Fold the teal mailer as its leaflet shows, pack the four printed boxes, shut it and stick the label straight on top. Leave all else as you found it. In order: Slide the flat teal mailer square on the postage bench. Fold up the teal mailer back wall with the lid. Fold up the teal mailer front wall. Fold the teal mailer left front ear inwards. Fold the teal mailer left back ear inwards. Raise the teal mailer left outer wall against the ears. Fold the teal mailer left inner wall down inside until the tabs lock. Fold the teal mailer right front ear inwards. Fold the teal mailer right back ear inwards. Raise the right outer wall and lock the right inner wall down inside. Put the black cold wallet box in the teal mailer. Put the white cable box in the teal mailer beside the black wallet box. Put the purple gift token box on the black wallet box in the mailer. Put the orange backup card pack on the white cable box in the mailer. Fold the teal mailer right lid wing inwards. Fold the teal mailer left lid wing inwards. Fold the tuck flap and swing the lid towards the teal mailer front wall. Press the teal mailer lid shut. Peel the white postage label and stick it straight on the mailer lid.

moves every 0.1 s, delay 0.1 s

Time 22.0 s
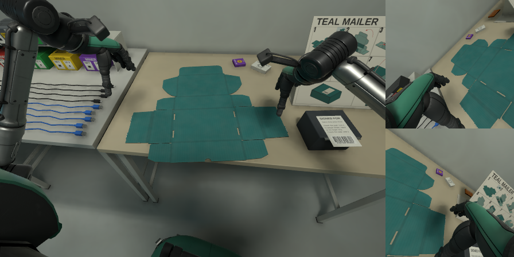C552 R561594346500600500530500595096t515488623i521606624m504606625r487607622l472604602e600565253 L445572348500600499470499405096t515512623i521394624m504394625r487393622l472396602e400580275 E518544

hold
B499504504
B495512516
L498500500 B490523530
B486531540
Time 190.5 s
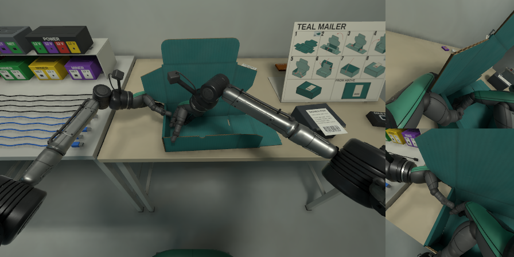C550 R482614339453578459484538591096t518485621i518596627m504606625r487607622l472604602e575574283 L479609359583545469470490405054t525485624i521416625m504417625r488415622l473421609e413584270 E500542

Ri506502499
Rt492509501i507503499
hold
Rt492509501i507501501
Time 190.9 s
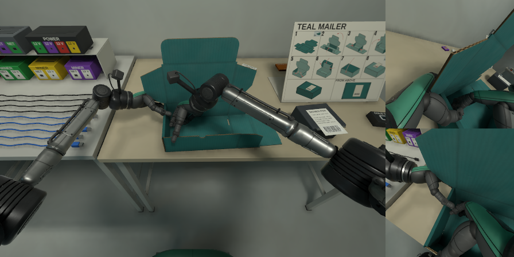C550 R482614339453578459484538591096t516485621i518597626m504606625r487607622l472604602e574574283 L479609359583545469470490405054t525485624i521416625m504417625r488415622l473421609e413584269 E500542

Rt490509501i508499501
Rt489509501i508499501
Rt491508501i509501500
hold
Ri510502500
hold
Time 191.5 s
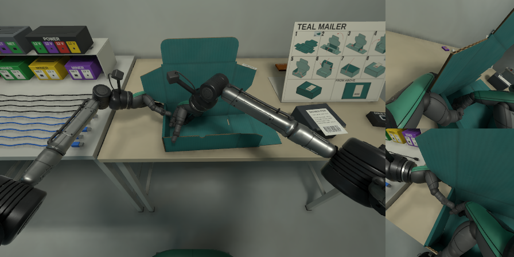C550 R482614339454578459485539591096t516485621i519597626m504606625r487607622l472604602e574574283 L479609359584545469470490405054t525485624i521416625m504417625r488415622l473421609e413584269 E500542

Ri510502500
Rt492508501i510502499
Ri510502499
Ri510503499
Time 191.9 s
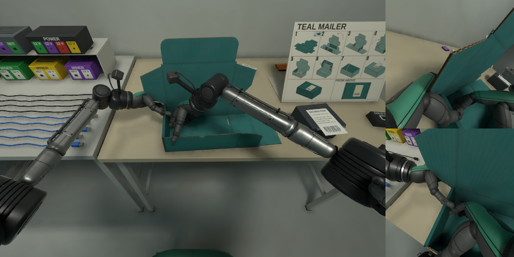C550 R482614339454578459485539591096t516485621i520597626m504606625r487607622l472604602e574574283 L479609359584545469470490405054t525485624i521416625m504417625r488415622l473421609e413584269 E500542

Rt492508501i510500501
Rt493508501i510499501
Ri510500500
Ri509502499
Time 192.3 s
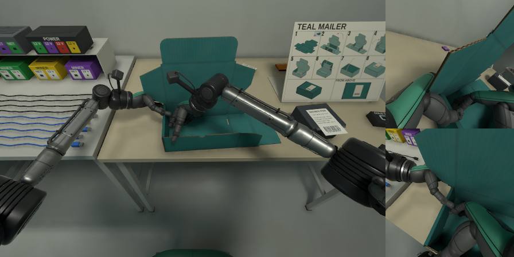C550 R482614339454578459485539591096t517485622i521597627m504606625r487607622l472604602e574573283 L479609359584545469470490405055t525486624i521416625m504417625r488415622l473421609e413584269 E500542

hold
hold
Rt493507501
hold
hold
Ri508501500
hold
hold
Ri508500500
hold
Rt493507501i507500500
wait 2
Ri507499500
Rt494507501i507500500
hold
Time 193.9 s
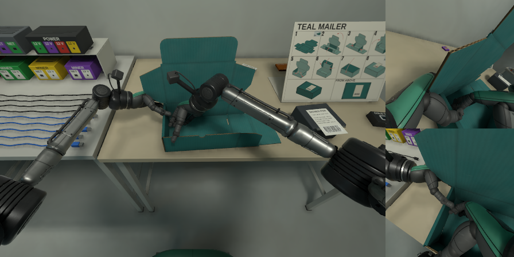C550 R482614339454578458485539591096t517485622i521597626m504606625r487607622l472604602e574574283 L479609359584545469470490405055t525486624i521416625m504417625r488415622l473421609e413584269 E500542

hold
Ri506499500
hold
Ri506498501
hold
Ri506497501
hold
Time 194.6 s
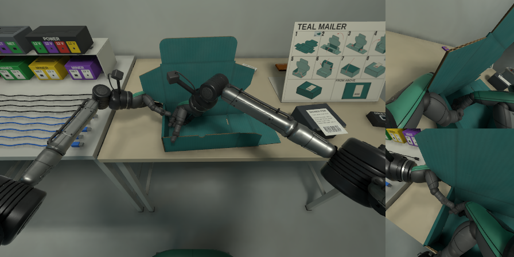C550 R482614339454578458484539591096t518486622i521597627m504606625r487607622l472604602e574574283 L479609359584545469470490405055t525486624i521416625m504417625r488415622l473421609e413584269 E500542

Ri505497501
hold
Ri505498500
hold
Rt493507501i505499500
hold
Ri505498501
hold
Ri505497501
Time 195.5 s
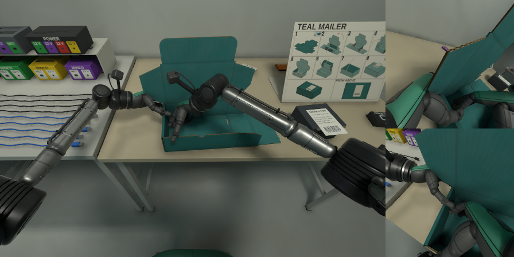C550 R482614339454578458484539591096t518486622i521597626m504606625r487607622l472604602e574574283 L479609359584545469470490405055t525486624i521416625m504417625r488415622l473421609e413584269 E500542

hold
Ri505498500
hold
Ri505499500
Ri504496501
Ri504495502
hold
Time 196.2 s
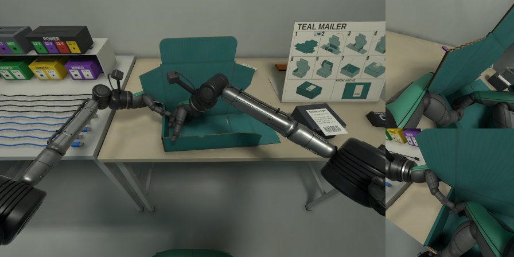C550 R482614339454578458484539591096t517486622i521597626m504606625r487607622l472604602e574574283 L479609359584545469470490405055t525486624i521416625m504417625r488415622l473421609e413584269 E500542

Ri505497501
Ri505499500
Ri505500500
Ri505500500
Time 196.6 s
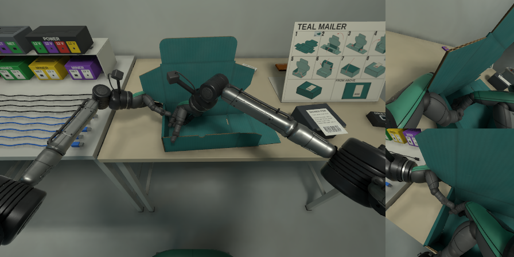C550 R482614339454578458484539591096t517486622i521597627m504606625r487607622l472604602e574574283 L479609359584545469470490405055t525486624i521416625m504417625r488415622l473421609e413584269 E500542

Ri505501500
hold
Ri505502499
hold
Ri505502499
Ri505500501
Ri505499501
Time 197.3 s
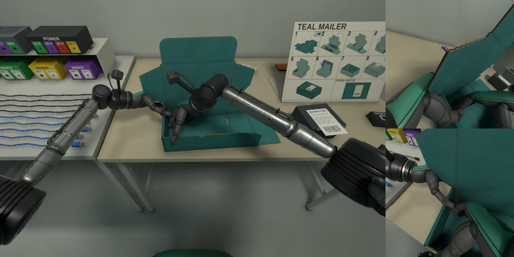C550 R482614339454578458484539591096t517486622i521598626m504606625r487607622l472604602e574574283 L479609359584545469470490405055t525486624i521416625m504417625r488415622l473421609e413584269 E500542

Ri505500500
Ri505502499
hold
Ri505501500
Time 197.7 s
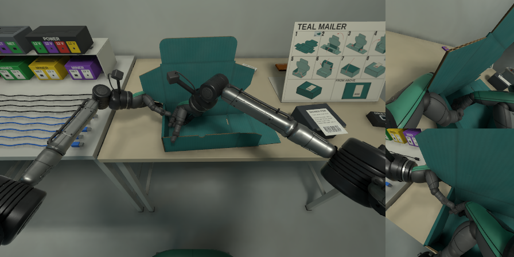C550 R482614339454578458484539591096t517486622i521597626m504606625r487607622l472604602e574574283 L479609359584545469470490405055t525486624i521416625m504417625r488415622l473421609e413584269 E500542

Ri505502500
Ri505501500
Ri505500500
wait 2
Ri505499501 L504505496493500500500t492501500i500504500m500501500l500501500
L504503496485498500500t497500500i500502500
Ri505500500 L503502496483497500500t502500500i500500501m500501500l500499500
L502500496485498499500t504502500i500499500m500501500r500499500l500498500
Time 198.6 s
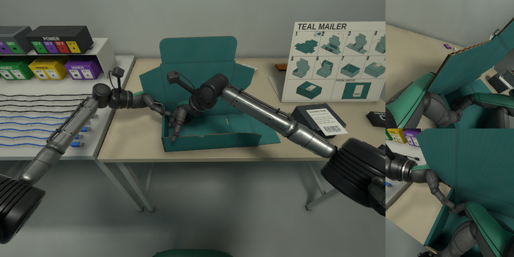C550 R482614339454578458484539591096t517486621i521597627m504606625r487607622l472604602e575574283 L479608359585540466473478406057t521486624i521415625m504414625r488414622l473420609e412583270 E500542

Ri505502499 L501499496487500499500t503503500i500499500m499500500r500499500l500499500
Ri505501500 L500499496489502499500t501503500i500498500m499500500r500499500l499500500
Ri505501500 L499499496494506499500t500506500i500496500m500499500r500498500l499499501
L498500496498510499500t495513500i500490499m500493500r500493500l499490499
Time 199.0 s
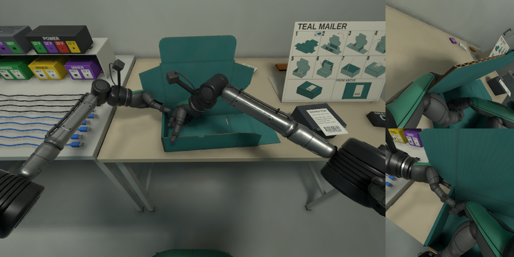C550 R482614339454578458483539591096t517485621i521597626m504606625r487607622l472604602e574574283 L478607358586534462474465410063t524489624i521412626m504410625r488408621l473413608e413581272 E500542

Ri504500500 L498501497500512499500t492514500i500490500m500494501r500493500
L499502498502511500500t490512500i500492500m500496501r499495500l500496499
L499504498505507501500t491507499i499500500l500499500
L500505497509503501500t495502499i500503500m500499500
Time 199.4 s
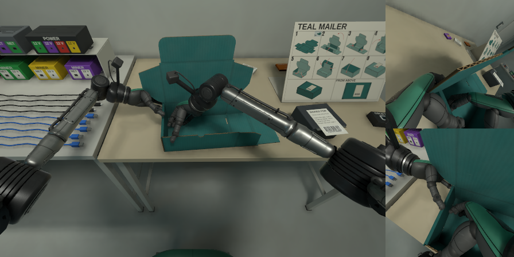C550 R482614339454578458483539591096t517487622i522599626m504606625r487607622l472604602e574574283 L477607357580535452462468413090t515505624i521400625m504400625r488400621l473405607e416578276 E500542

L501505496511500501500t501491501i500504501m500502500r500502501l500501500e491507489
Ri502498501 L501505495512499500500t505478502i500510502m500506500r500504501e490508486
Ri502497501 L501507496513499500500t502483503i500508502m500505501r500503501
Ri502496501 L503509496514499500500t499489501i500506501m500504500r501500500
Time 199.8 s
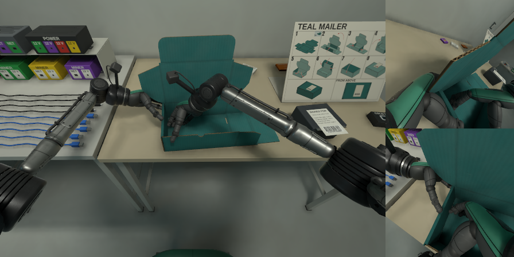C550 R482614339454578458483539590096t516487622i522598626m504606625r487607622l472604602e574574283 L477608357581543459463482409088t518504624i521401625m504401625r487403622l473409608e413581271 E500542

L505511497513499500500t495491501i500505501l499497499
Ri501498500 L506513497511499500500m500501500r500499500
L507513496508499500500m500501500l499498499
Ri501498501 Li500504500
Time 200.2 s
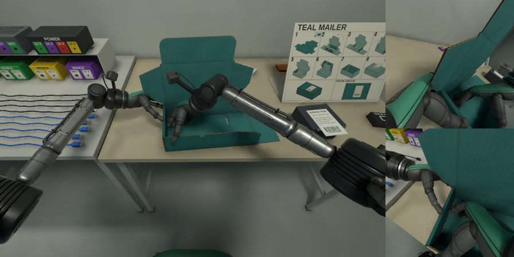C550 R482614339454578458483539591096t514487622i522597626m504606625r487607622l472604602e575574284 L476609357581548466463496407086t528505624i521403626m504404625r488402622l473407608e412583269 E500542

Ri501496501
Rt497505501i501497501
Ri501498500 Lt487489501m500501500l499497499
Rt498506501i501499500 Li500505501
Rt498506501i501500500 Ll499498499
Ri501499500 Lt487488502i500506501m500502500
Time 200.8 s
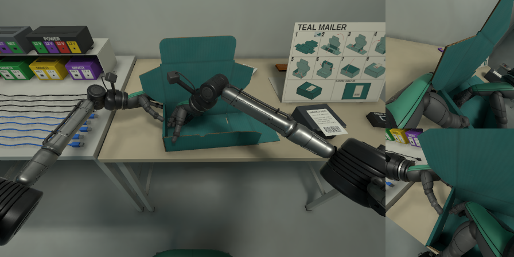C550 R482614339454578458482539591096t514487622i521597626m504606625r487607622l472604602e575574283 L476609357581547466463497407085t529504623i521403625m504405625r487402622l473409609e412583269 E500542

hold
Rt498505501
Rt499505501i500497501 Ll499497499
hold
hold
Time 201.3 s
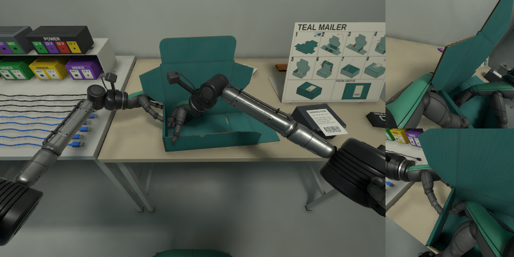C550 R482614339454578458482539590096t514487622i521596626m504606625r487607622l472604602e575574283 L476609357581547466463497407085t529504624i521403625m504405625r487402622l473411609e412584269 E500542

Ri501500500 Lr500499500
hold
Ri501501500
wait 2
Ri501502499
Ri501503499
hold
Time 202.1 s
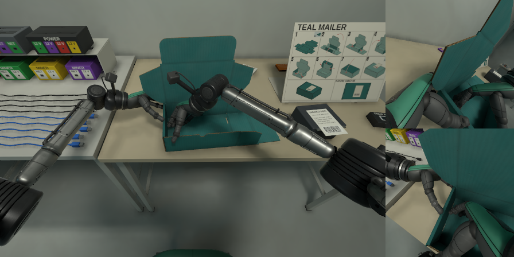C550 R482614339454578457482539590096t514487622i521596626m504606625r487607622l472604602e575574283 L476609357581547466463497407085t529504624i521403625m504405625r487401622l473410609e412584269 E500542

hold
hold
Ri501501500
hold
hold
Ri501502500
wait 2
Ri502502499
Ri502503499
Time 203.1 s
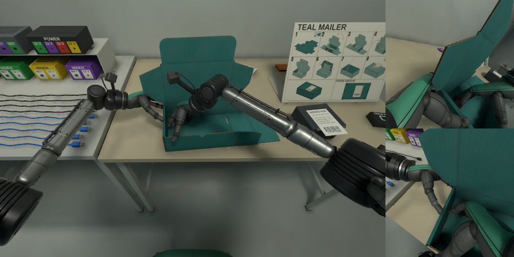C550 R482614339454578457482539590096t515487622i521598627m504606625r487607622l472604602e575574283 L476609357581547466463497407085t529504624i521403625m504405625r487401622l473410609e412584269 E500542

Ri502504499
hold
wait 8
Ri501502499
hold
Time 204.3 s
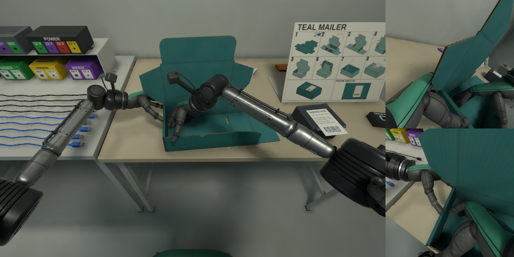C550 R482614339454578457482539590096t515487622i521600626m504606625r487607622l472604602e575574283 L476609357581547466463497407085t529504624i521403625m504405625r487401622l473410609e412584269 E500542

hold
Ri501500500
Ri501499501
Ri501498501
Ri501499500
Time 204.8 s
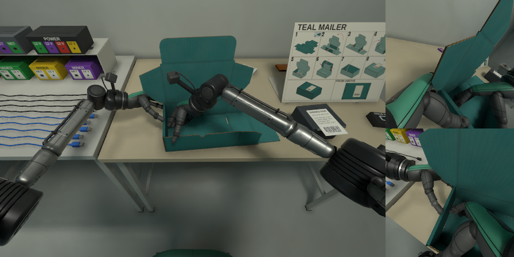C550 R482614339454578457482539590096t515487622i521600626m504606625r487607622l472604602e575574283 L476609357581547466463497407085t529504624i521403625m504405625r487401622l473410609e412584269 E500542

hold
hold
Rt499505501i501498501
L507512497502498502500
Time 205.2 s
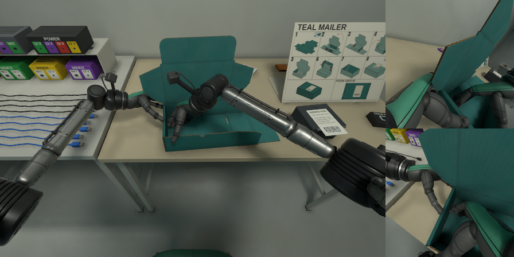C550 R482614339454578457482539590096t515487622i521600625m504606625r487607622l472604602e575574283 L476609357581547466463497407085t529504624i521403625m504406625r487401622l473410609e412584269 E500542

Ri501497501 L507510497497498503500
L506507497491498503500
L505505499487499503500
L504504500485502503500
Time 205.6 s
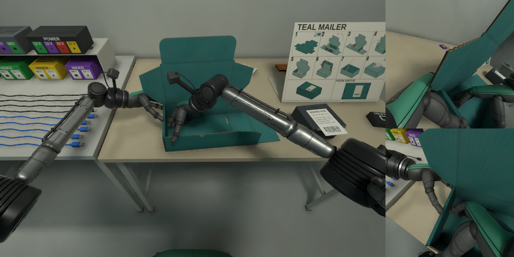C550 R482614339454578457482539590096t515487622i521598626m504606625r487607622l472604602e574574283 L476608357580545461465484408085t521503624i522403625m504404625r487401622l473410609e412582271 E500542

L503502501486503504500
L503500501487502505500
L504500500491499505500t498496500i499506501m499505501
L504501498496497505500t500499500i499506501
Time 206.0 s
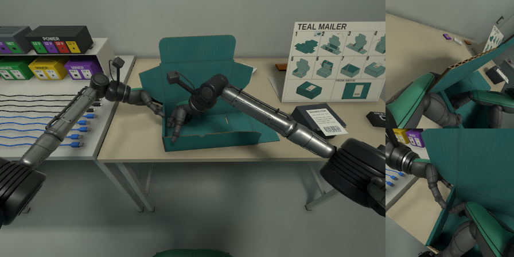C550 R481614339454578457482539590096t515487622i521598626m504606625r487607622l472604602e574574283 L477607358578542454466467412074t516493625i522405626m505404625r487401622l473410609e414577275 E500542

L503502495501497506500t501500500m499503501
L503503494506499506500i499504500
Ri501500500 L503504494511501507500
L503505494515502507500t501501500i499504500
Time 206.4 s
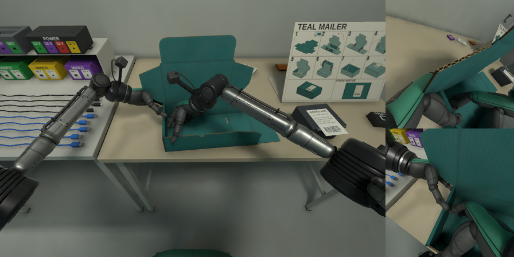C550 R482614339454578457482539590096t515487622i521598626m504606625r487607622l472604602e575574283 L477608357577550462472473408075t519493625i522404625m504403625r487401622l473409609e410579271 E500542

L503506495516502506500t498502500i499504501m499503500r500499500
L502507495515501504500t494503500i499504501m500503500
Rt498505501 L502508496515501503500t489504499i500504501e491506486
L501509496515501502500t487502500i501505501r500499500
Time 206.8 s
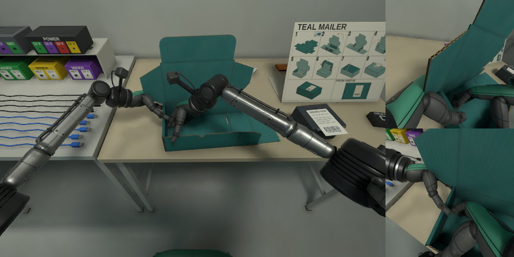C550 R482614339453578457482539590096t516487622i521598626m504606625r487607622l472604602e574574283 L478609356576560474473493404076t528495625i520403625m504404625r487400622l473409609e406582266 E500542

Rt497505501 L500509496510501502500t483497500i502508501m501504500
L499509497505501502500t482499500i502506501m501502500
Lt482500500r500499500
Lt483501500i502504501m501501500
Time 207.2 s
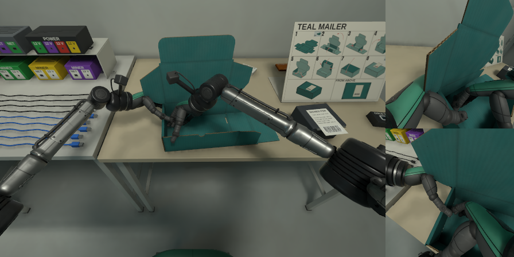C550 R481614339453578457482539590096t516487622i521598626m504606625r487607622l472604602e574574283 L478609356576562479474499403075t530494625i521403625m505405625r487399622l473409609e405583264 E500542

Lt483502500i501504501
Lt484503500m500500499r500499499
Ri499500500 Li501504501m499500500r500498499
Lt483501500i501505501m500501500r500499500
Ri500502499 Lt482500500m499501501r500501500
Ri500506498 Lt481498500i502507501m500502500
Ri500507498 Lr500501500
Lt481498500r500501500
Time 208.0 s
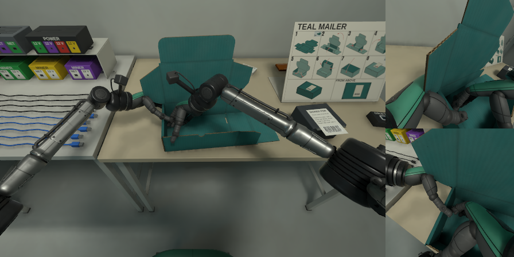C550 R481614339453578457482539590096t516487622i521602625m504606625r487607622l472604602e574574283 L478609356576562479474499403075t530494625i521403625m504405625r487399622l473409609e405583264 E500542

Lt482499500i501505501m501501500
Lt483501500m501500500
Lt483502500i500504500
Lt483503500
Li500503500
Lt484504500
Lm499500500
hold
Lt484502500i501504501
Lt483500500i501505501m500501500
Lt482499500i502506501r500501500
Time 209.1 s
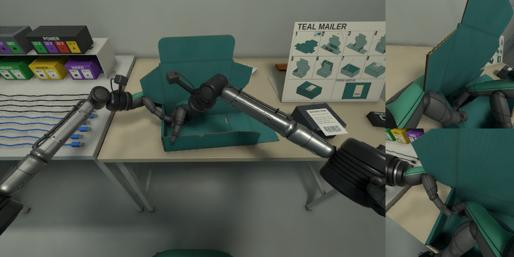C550 R481614339453578457482539590096t516487622i521605624m504606625r487607622l472604602e574574283 L478609356576562479474499403076t530495625i521403625m505405625r487401622l473409609e405583264 E500542

Lt482498500m500502500
Lt482500500i501505501m500501500
Lt483501500m501500500
Lt483503500i500504501
Lt484503500
hold
Lt482499500i501507501m500501500r500501500
Lt481497500i502508501m500502500
Lr500501500
Lt482499500i501505501r500501500
Lt483501500
Lt483502500i500504501m500500501
Lt484503500i500504501
hold
Lt482500500i501507501m500501500r500501500
Lt480496500i501509501m500503500l500499500
Lt479492499i501511501m500504499r500502500
Lt479493499i502510501
Lt481498500i502507501m501502500r500502500
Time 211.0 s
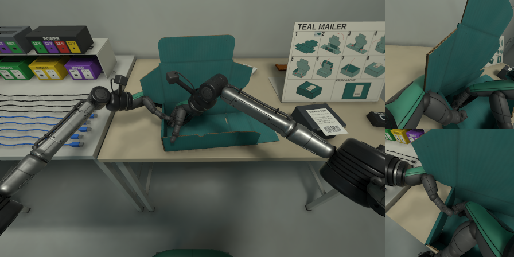C550 R481614339453578457482539590096t516488622i521605624m504606625r487607622l472604602e574574283 L478609356576562480475500403071t529491625i521404625m505406625r488404621l473409608e405583264 E500542

Lt482502500i501505501m501501500
Lt483503500
Lt484504500i500504501m499500500r500501500
hold
Lt484505500i500503500
Lt485505500
hold
Lt485505500
hold
Lt485505499m500499500
Lt484502499i501505501m501500500r500501500
Lt482499499i502507501m500502500
Lt483501500i501505501r500501500
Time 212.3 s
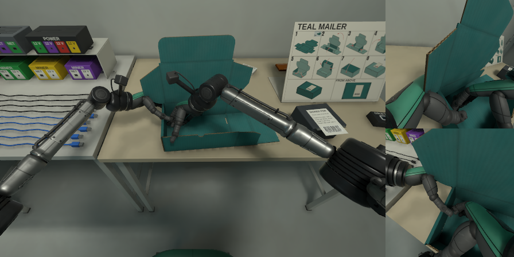C550 R481614339453578457482539590096t516488622i521605624m504606625r487607622l472604602e574574283 L478609356576562480474500403074t529493625i521403625m504405625r488407621l473409608e405583264 E500542

Lt484503500m499500500r500501500
Lt484505500i500504501
Li500503501
Lt485506500
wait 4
Lt484503500i501504501m500501500r500501500
Lt483502500i501505501
Lt483501500
Lt482500500i501506501m500502500r500501500
Lt482498500i501508501r500502500
Lm501502500
Li501506500
Lt482500499r500501500
Lt483502499i501505501m501501500
Lt484503500i500504501
Lt484505500m500499500
hold
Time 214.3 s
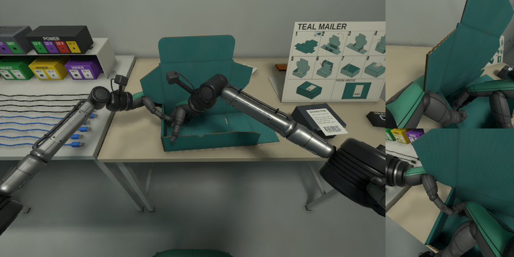C550 R481614339453578457482539590096t516488622i521605624m504606625r487607622l472604602e574574283 L478609356576562480474500403074t529493625i521403625m505405625r488410621l473409608e405583264 E500542

Lt485505500i500503501m499500500
R502502502
R507500501
R513495500 Li501504500m500501500
R517482500503493500500 Lt482499500i501507501m500502500r500501500
R517468501507486500500e516485503 Lt481497500i502508501m500503500r500502500
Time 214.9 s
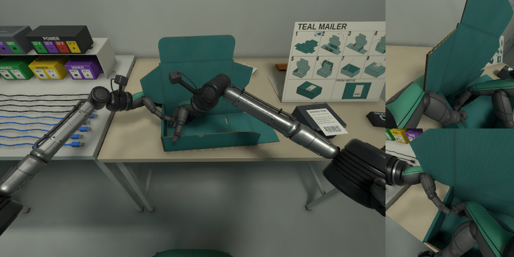C550 R485613338454578457481538590096t514490622i521605624m504606625r487607622l472604602e578573282 L478609356576562480474500403075t529494625i521403625m504405625r488410621l473409608e405583264 E500542

R512465500509483500500t501499501e512483505 Lt482498500i501506501l500501500
R507471499509482500500t502497500 Lt483500499i500505500m500501500
R503480498508482500500t502497500 Lt484502499i500504500m501500500
R502488497508483499500t501498500 Lt485503499i500503500m500499500
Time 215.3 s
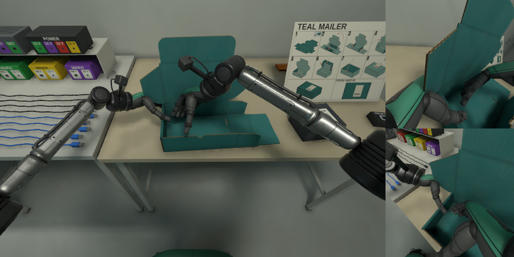C550 R490600338465583458459526587096t514490623i521605624m504606625r487607622l472604602e581567284 L478609356576562479474500403073t529493625i522405625m504407625r488411621l473410608e405583264 E500542

R501493497508483499500
R501495497508483500500 Lt485504500i499502501
R500497496508483500500
R500498496509483500500
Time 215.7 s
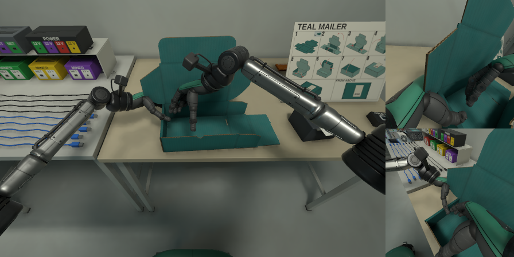C550 R491597337476589461438517577096t515488623i521605624m504606625r487607622l472604602e582566285 L478609356576562480474500403074t529494624i522404625m504406625r488411621l473410608e405583264 E500542

R500498496509482500500 Li500502500
R500499496508482500500 Lt486504500
R500500496508483500500
R500500495508483499500
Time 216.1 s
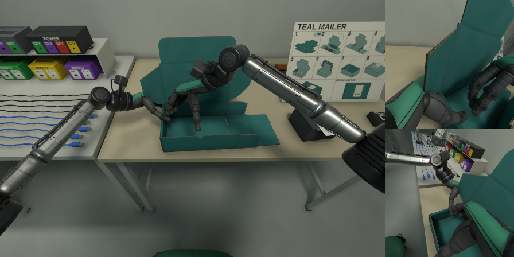C550 R491596335485593468420508559096t515488623i521605624m504606625r487607622l472604602e581566285 L478609356576562480474500403075t529495625i521405625m504406625r488412621l473410608e405583264 E500542

R501500495508483499500
R500499495508483500500 Lr500499500
R500500496509483500500
R500500495509483500500
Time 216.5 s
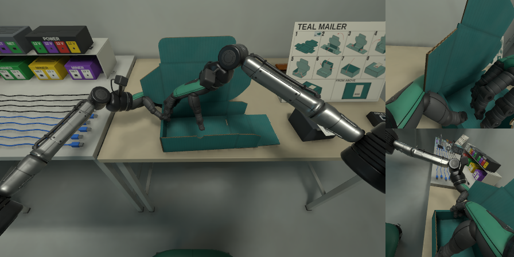C550 R492596333493597477408502538096t515488623i521605624m504606625r487607622l472604602e581566285 L478609356576562480474500403075t529495625i521405625m504406625r488411621l473410608e405583264 E500542

R501500495508483500500e501496502
R501500495508483500500
R500501496508483499500
R500503496508483499500
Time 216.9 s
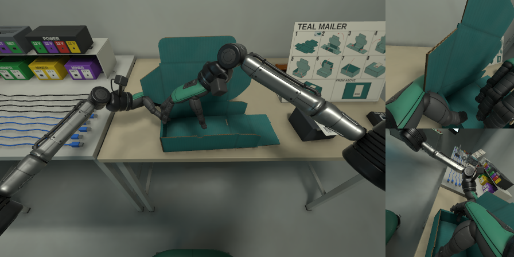C550 R492596331498599489401499513096t515488623i521605624m504606625r487607622l472604602e581565286 L478609356576562480474500403075t529495625i521405625m504406625r488411621l473410608e405583264 E500542

R497509498508484500500
R494514500507486500500
R495511501504492500500
R498505501
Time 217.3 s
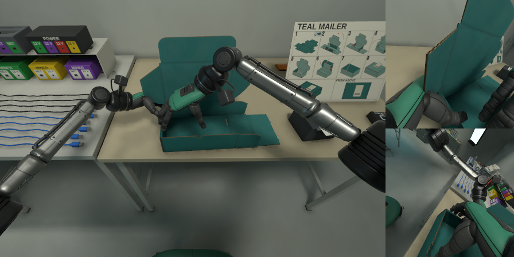C550 R491600331500600499400500491096t515488623i521605624m504606625r487607622l472604602e579566286 L478609356576562480474500403075t529495625i521405625m504406625r488411621l473410608e405583264 E500542

hold
hold
R497502499500502500500
R495504498500503500500
